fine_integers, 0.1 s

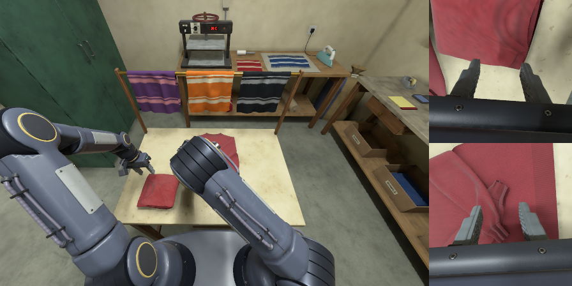R 498 10 903, 29 -42 -86, -94 3 -33, 47. L 438 327 921, 0 -17 -98, 1 98 -17, 51. Base. Head 0 50. Camera 50 2 1600, 64 0 -77, 0 -100 0
49787,1021,90329,19808,-22091,8071,4662,43752,32667,92131,-224,-31269,2726,5149,0,0,0,3,8716

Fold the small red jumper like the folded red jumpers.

49397,-62,90898,19001,-23858,7241,4662,43742,32691,92127,-224,-31272,2703,5149,-8,1,0,16,8714
